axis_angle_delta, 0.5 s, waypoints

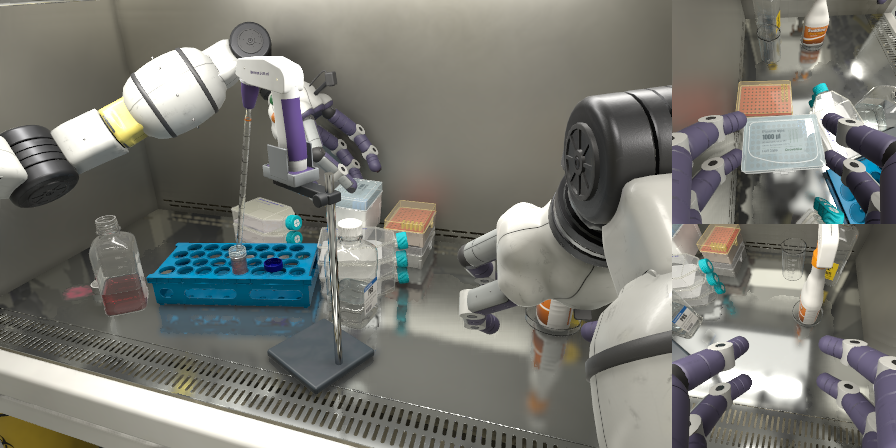R 820 -67 151, 48 43 -76, 66 -75 0, 95, tips 30 -60 235, 29 61 234, -29 61 235, -29 -61 234. L 899 418 178, 30 -57 -77, -88 -47 0, 103, tips 29 65 235, 29 -64 235, -29 -71 235, -29 71 235. Camera 322 -328 501, 53 74 -41, 80 -60 -5

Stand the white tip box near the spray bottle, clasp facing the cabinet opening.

right position: 0.0 0.0 0.1; gripper: 9.5; thumb: 0.0 0.0 0.0; index: 0.0 -0.1 0.0; middle: 0.0 0.0 0.0; ring: 0.0 0.0 0.0
left position: -0.8 0.9 5.6; rotation: 0.33 0.12 -0.94 0.4; gripper: 10.4; thumb: 0.0 0.0 0.0; index: 0.0 0.0 0.0; middle: 0.0 2.6 -0.3; ring: 0.0 -2.5 -0.2
